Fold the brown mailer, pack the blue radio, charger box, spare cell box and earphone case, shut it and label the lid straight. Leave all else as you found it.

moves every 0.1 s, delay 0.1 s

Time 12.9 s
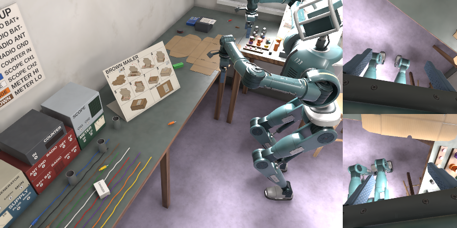C544 R617718659501600500514500599110e688672682 L568741577500600500514500599110e588689505

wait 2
L502500502502499499500
L505500505504497497500
L508501509506494495500e500500496
L511500512508492493500e500499496
L515498516511490491500e499501495
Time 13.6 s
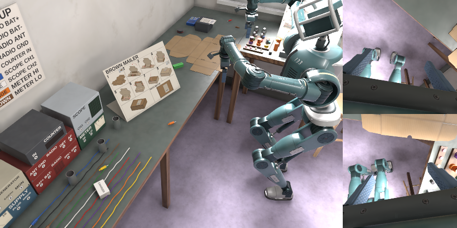C544 R616718659501600500514500599110e688672682 L571741580505600507507493599110e588689504

L518496519513487488500e499503492
L520494521515484485500e499503489
L521489524516482482500e499504489
L523484526516479479500e499505488
L523477527517476475500e499504486
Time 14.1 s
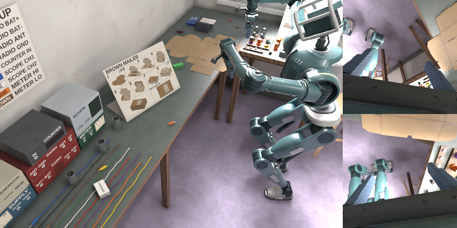C544 R616718659501600500514500599110e688672682 L581737591524591535476470592110e588690500

L521471527517474471500e499505485
L517464527516472467500e500505484
L512459525516471462500e500506484
L506454522515470459500e500507484
L498451518514470455500e501504483
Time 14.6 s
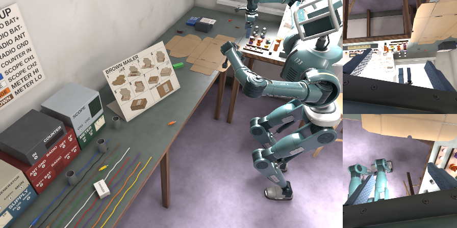C544 R617718659501600500514500599110e688672682 L590719605539555574420480556110e588693493

L490449514513470452500e502502482
L482452509511471450500e502503483
L476456503510472449500e502504484
L471464498509473449500e503501484
L466472493509473448500
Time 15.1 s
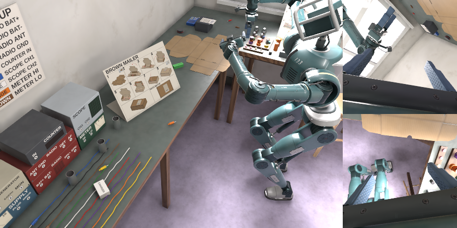C544 R616718659501600500514500599110e688672682 L582695610518508598416553511110e588694484

L462481488508472448500
L458491481507472449500
L456500473507471450500
L453509464507469450500
L452517455507467451500e507498481
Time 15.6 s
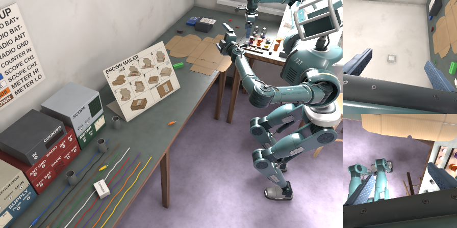C544 R616718659501600500514500599110e688672682 L561689600467500594493600497110e591691475

L454524446507465452500e508499479
L459530437508464453500e510497478
L468532430508463455500
L478534425507462456500
L490534424506462458500
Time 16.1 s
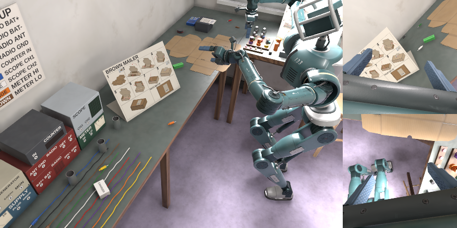C544 R616718659501600500514500599110e688672682 L540703568429536561563570533110e596690463

L502533425505463460500e515496477
L513530429504466463500e516496478
L522526435503468466500
L530522442501471468500
L535516448500474470500
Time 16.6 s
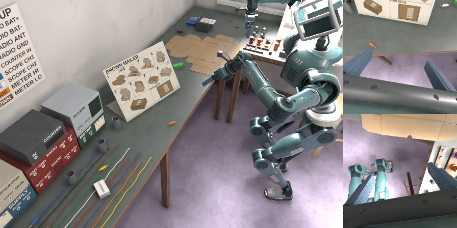C544 R616718659501600500514500599110e688672682 L546719531443579523559520579110e604689451

L537512454499476473500
L537508460498479476500
L536504466498483478500
L533501471498486481500
L529499475497488483500
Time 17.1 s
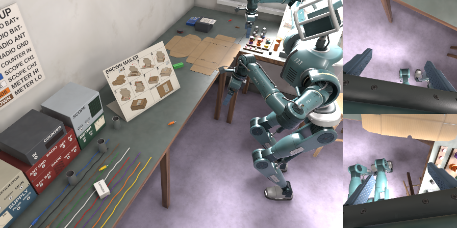C544 R616718659501600500514500599110e688672682 L566724509478597506529501596110e611690443

L525498480497490486500
L520497485498492489500
L516498488498495492500
L511498492499497494500
L506499496
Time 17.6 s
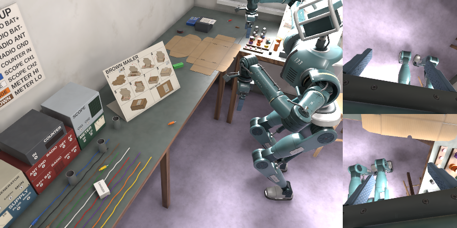C544 R617718659501600500514500599110e688672682 L578723500498600500515500599110e615690439

hold
hold
hold
B501499499
B504496495
B508490489
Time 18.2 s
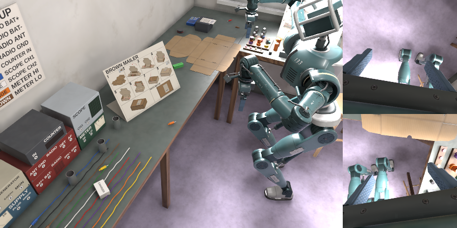C544 R617718660501600500514500599110e688672682 L578723501500600500514500599110e615690440

B514484482
B519478475
B523472469
B526468465
B529465461
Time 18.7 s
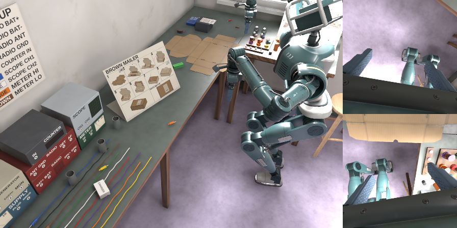C544 R619718677501600500522500597110e691672691 L567723521500600501522500597110e601690454

B531463459
B531462458
B530463459
B529465461
B527467464
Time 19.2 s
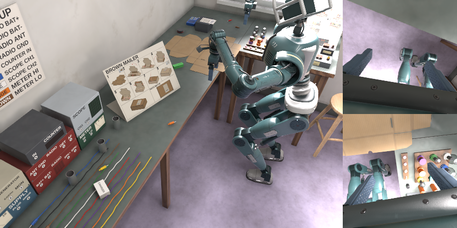C544 R626718708501600499537500593110e699672711 L551723561500600500537500593110e576690490

B524471468
B520476473
B515482479
B510488486
hold
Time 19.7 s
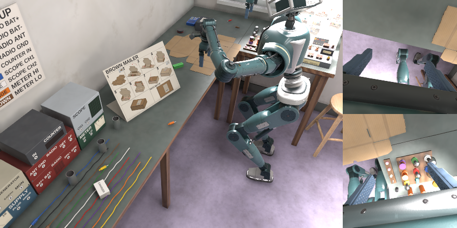C544 R633718727501600499546500589110e707672724 L544723589500600500546500589110e560690518

hold
hold
hold
hold
hold
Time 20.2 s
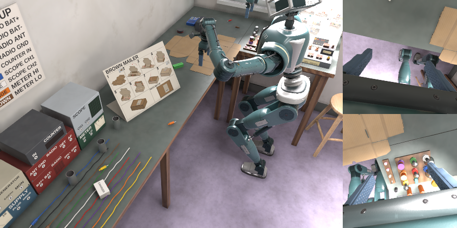C544 R633718728501600499546500589110e708672725 L544723590500600500546500589110e559690520

hold
R481511506500500500460 L494509521500500500460
R462521513500500501460 L488518541500500500460
R452528517501500502460 L484524551500500500460
R453527516502500504460 L484523551500500500460
R454526516503500505460 L485523551500500500460
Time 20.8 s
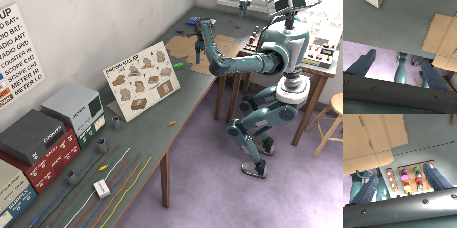C544 R621725732500600500546500589088e696666726 L540729604500600500546500589091e553690532

R453526517502500505460 L485523551500500500460
R452526516502500505460 L484523551501500500460e492504547
R452526516503500505460 L484522551501500501460
R452526516503500505460 L484523551501500501460
R453526516502500505460 L485523551500500500460
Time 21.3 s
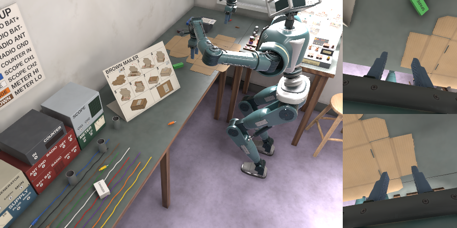C544 R597739741493600504547500588043e673664728 L532741630500600500546500589046e547693558

R453526516501500504465 L485523551500500500463
R456525515 L486521548
R472516509 L491514530
R489506503 L496505511
hold
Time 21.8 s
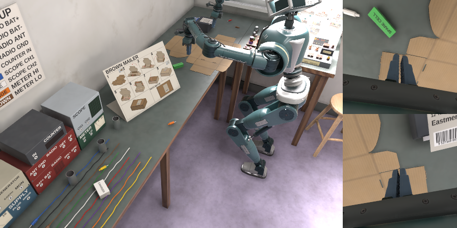C544 R575752748489599506547500588000e651672727 L524752654501600499546500589000e550699584

hold
R501518503502500504500 L501518502
R503536505504499508500 L502535504e500516502
R505546505505499509500 L504545505500499500500e500519503
R503543504504500508500e505508504 L503542504e501518503
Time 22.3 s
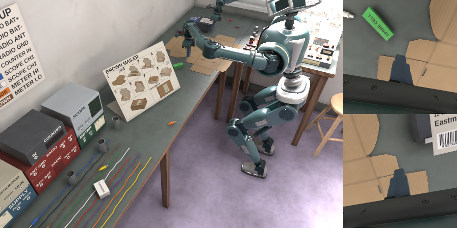C544 R576761749481598509546500589000e653676730 L525761655500600500546500589000e550704585

R502533502502500505500e499512504 L503533502
R500521500501500502500 L501521502
R498510496 L503509505
R496503492 L504502508
R496503492 L503501508
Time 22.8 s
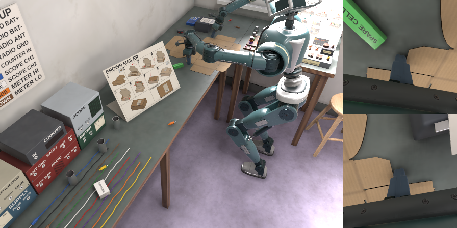C544 R577773749475596513546500589000e652679730 L527773657500600500546500589000e551709587

R497502493 L501500504
R497498493 L502496503
R497493493 L502492503
R496489494 L503488505
R496487494 L504486505
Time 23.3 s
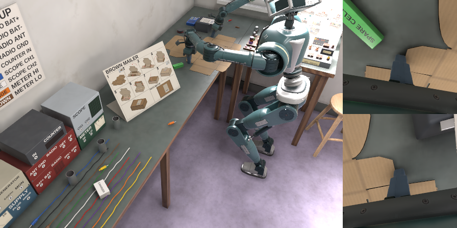C544 R576772749476596514546499589000e652678730 L526772657499600499545501589000e552708588

R496486493 L505486507
R496485491 L505485508
R495483489 L507483510
R493482486 L508482513
R491484483 L510485517
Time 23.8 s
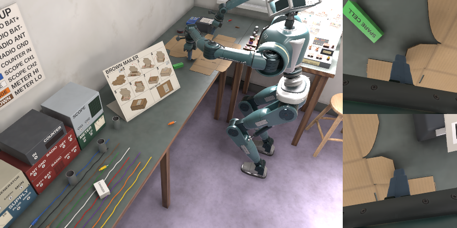C544 R575765747476596514546499589000e653674729 L527764659499600499545501589000e552705589

R489489479 L512489520
R488496476e493500497 L514496524
R486503473e491504498 L515502527
R487502475498500500500e491505499 L513502525501500499500
R487500474498500501500e492505499 L513500524503500499500
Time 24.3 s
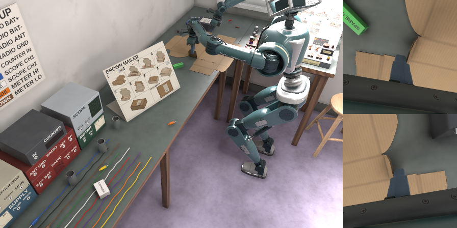C544 R569760736476596513546500589000e649672726 L533759670500600500546500589000e558703600

R488504476497500502500 L513504524504500498500
R488508477495499502500 L512508523505500498500
R489513479494499503500 L511513521505500498500
R490517482494500503500 L509517518505500497500
R493521486494500503500 L507521515505500497500e506509506
